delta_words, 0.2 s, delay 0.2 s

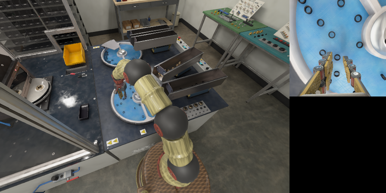R -196 862 609, 1 100 0, 96 -1 -28, 27. Base. Camera 902, 0 81 58, 100 0 0

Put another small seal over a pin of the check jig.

R left 1 down 18 near 2 B500500500
